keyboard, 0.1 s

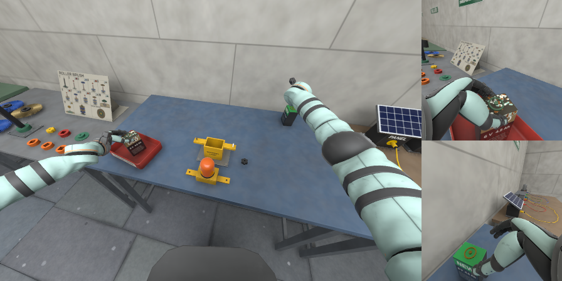R 444 399 610, 9 74 66, 99 0 -13, 67, tips 13 -1 105, 18 79 105, 4 79 105. L -363 445 435, 56 60 57, 72 -1 -70, 41, tips 14 -12 105, 18 -65 105, 3 -66 105. Base. Camera 1390, 0 73 68, 100 0 0

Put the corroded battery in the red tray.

L> x15
